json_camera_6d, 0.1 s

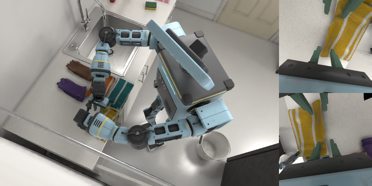R -259 107 1270, -18 65 74, -92 -38 11, 30. L -301 198 1226, -4 35 93, 92 38 -10, 32. Base. Camera 2173, 7 -43 -90
{"right": {"position": [-0.259, 0.107, 1.270], "rotation": [-0.350, 0.661, -0.664, -0.920, -0.376, 0.111], "gripper": 0.030}, "left": {"position": [-0.301, 0.198, 1.226], "rotation": [0.389, -0.855, 0.341, 0.920, 0.379, -0.100], "gripper": 0.032}, "base": [0.000, 0.000, 0.000]}

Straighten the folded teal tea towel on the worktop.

{"right": {"position": [-0.257, 0.094, 1.247], "rotation": [-0.376, 0.656, -0.654, -0.909, -0.397, 0.125], "gripper": 0.030}, "left": {"position": [-0.301, 0.186, 1.204], "rotation": [0.314, -0.883, 0.348, 0.947, 0.316, -0.052], "gripper": 0.032}, "base": [0.000, 0.000, 0.000]}
